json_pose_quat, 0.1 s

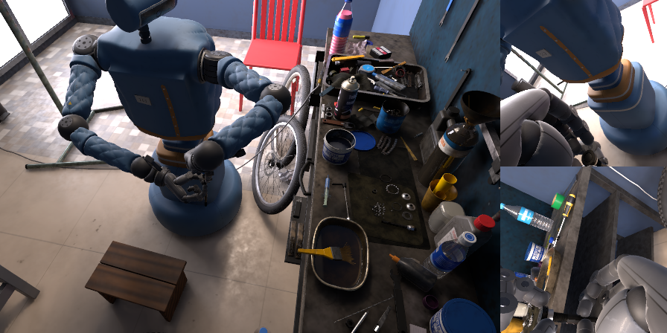R 505 311 85, -42 90 4, 81 40 -44, 0, tips 17 36 107, 24 52 109, 6 45 63, -14 43 56. L 505 308 141, 0 -1 -100, 75 67 -1, 23, tips 17 -27 123, 25 -67 124, 6 -67 124, -13 -41 66. Camera 1057 563 876, -63 -13 -76, -20 98 0
{"right": {"position": [0.505, 0.311, 0.085], "rotation": [0.679, -0.494, -0.487, -0.240], "gripper": 0.000, "thumb": [0.017, 0.036, 0.107], "index": [0.024, 0.052, 0.109], "middle": [0.006, 0.045, 0.063], "ring": [-0.014, 0.043, 0.056]}, "left": {"position": [0.505, 0.308, 0.141], "rotation": [0.004, 0.409, 0.912, -0.005], "gripper": 0.023, "thumb": [0.017, -0.027, 0.123], "index": [0.025, -0.067, 0.124], "middle": [0.006, -0.067, 0.124], "ring": [-0.013, -0.041, 0.066]}}

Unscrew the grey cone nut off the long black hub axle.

{"right": {"position": [0.504, 0.311, 0.085], "thumb": [0.022, 0.051, 0.102], "index": [0.023, 0.033, 0.090], "ring": [-0.013, 0.043, 0.056]}, "left": {"position": [0.506, 0.308, 0.140], "rotation": [0.004, 0.590, 0.807, -0.001], "index": [0.025, -0.066, 0.124]}}
